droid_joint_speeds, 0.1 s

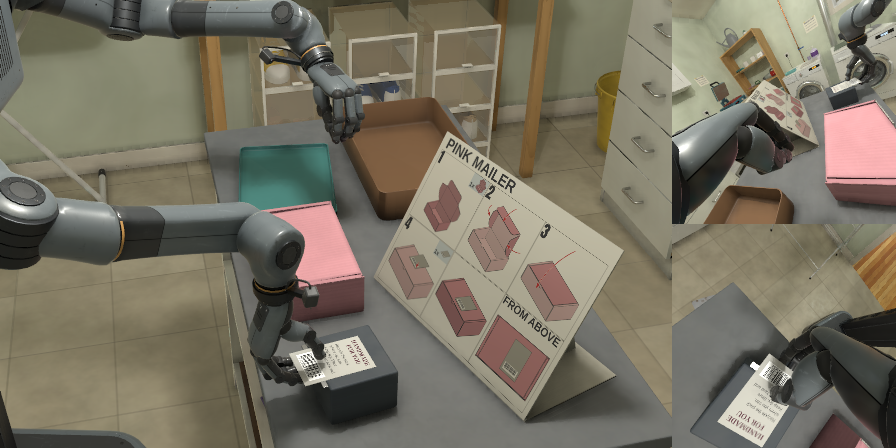R joints 54 53 -76 85 74 -67 -160, 619 -250 85, 56 25 -79, -72 -34 -61, 30, tips 17 23 123, 25 68 124, 6 71 124, -15 70 121. L joints 28 49 -21 84 95 -55 -39, 646 243 209, 9 -35 -93, -65 69 -32, 0, tips 16 -43 122, 24 -54 125, 6 -52 125, -13 -52 121. Torso joints 781. Base. Camera 719 -1290 1044, -4 83 -56, 100 4 -1

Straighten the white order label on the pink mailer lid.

[0.00, 0.01, 0.00, 0.01, 0.00, 0.00, 0.00, 0.77, 0.001, 0.014, 0.000, 0.006, -0.012, 0.003, 0.000, -0.019, 0.000, 0.003, -0.029, 0.000, -0.01, 0.01, 0.00, 0.02, 0.00, 0.00, 0.01, 1.00, 0.000, 0.000, 0.000, 0.000, 0.000, 0.000, 0.000, 0.000, 0.000, 0.000, 0.000, 0.000, 0.000, 0.000, 0.000, 0.00]
